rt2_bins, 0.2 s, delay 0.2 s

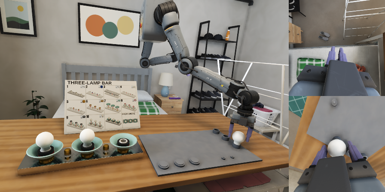R 404 -590 70, 0 0 -100, -82 57 0, 69. L 438 301 271, 48 13 -87, -4 -98 -17, 14. Base. Camera -182 -1288 446, 12 96 -26, 99 -10 8

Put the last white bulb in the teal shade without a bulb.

0 128 128 128 128 128 128 68 128 128 128 128 128 128 217 128 128 128
